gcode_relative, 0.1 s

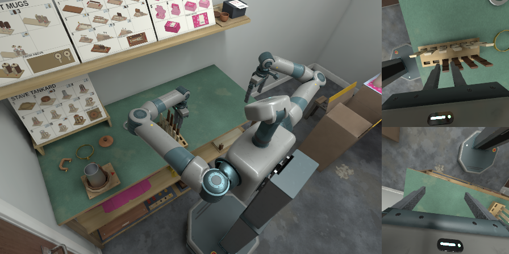R 336 -449 296, 0 0 -100, 0 100 0, 128. L 574 -27 132, 2 10 -99, 98 -19 0, 33. Base. Camera -87 575 1226, 42 -46 -78, -69 -72 6

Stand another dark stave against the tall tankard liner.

G4 P0
